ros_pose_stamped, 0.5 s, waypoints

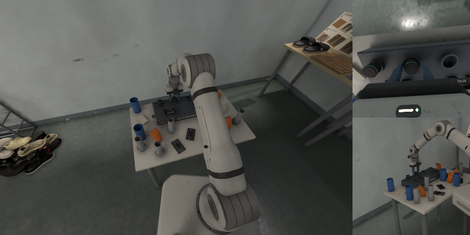R 687 211 83, -1 0 -100, 33 -94 -1, 46. Base. Camera -1 155 753, 62 4 -79, 6 -100 0
pose: {position: {x: 0.6868, y: 0.2109, z: 0.0832}, orientation: {x: -0.986, y: -0.169, z: 0.004, w: 0.003}}
gripper: {position: 0.0463}
base: {forward: 0.0000, left: 0.0000, turn_left: 0.000}

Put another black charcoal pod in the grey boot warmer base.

pose: {position: {x: 0.6608, y: 0.1796, z: 0.1514}, orientation: {x: -0.963, y: -0.270, z: 0.003, w: 0.003}}
gripper: {position: 0.0523}
base: {forward: 0.0001, left: 0.0000, turn_left: 0.000}
